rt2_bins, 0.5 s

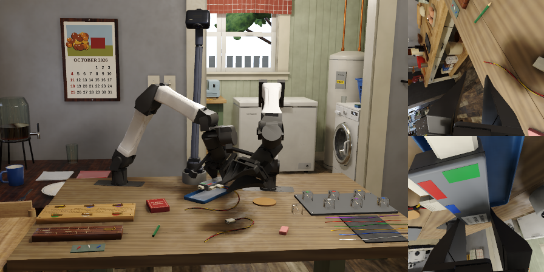R 145 115 52, -44 30 -84, -56 -83 0, 44. L 484 159 141, 52 -58 -62, -44 44 -78, 33. Camera 1764 222 537, -98 -10 -19, -10 99 0

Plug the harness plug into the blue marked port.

0 115 109 110 124 129 133 138 128 128 128 128 128 128 141
